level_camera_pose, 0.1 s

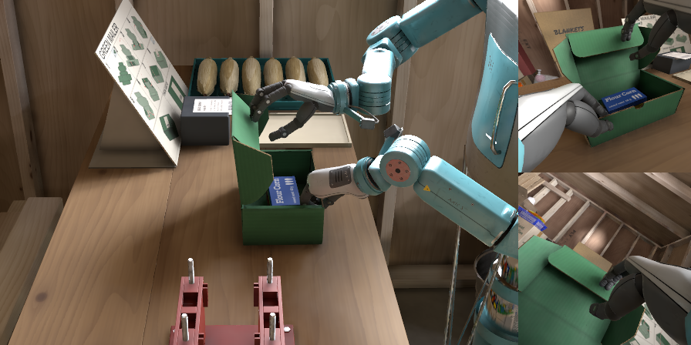R 16 600 1275, -75 62 -23, -64 -77 -2, 38, tips 15 21 125, 21 73 126, 6 75 125. L 117 709 1171, -9 83 55, 100 7 6, 0, tips 13 -41 124, 17 -53 125, 4 -53 125. Base. Camera 772, 0 48 88, 100 0 0
R504650569425562477436423498038t500500500i500500500m500500500 L529677543491583555600507506000t500500500i500500500m500500500 B500500500

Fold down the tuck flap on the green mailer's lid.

R504651569426563477436423498036m499497500 L529678542491584554600507506000t498475488i503517492m501509496
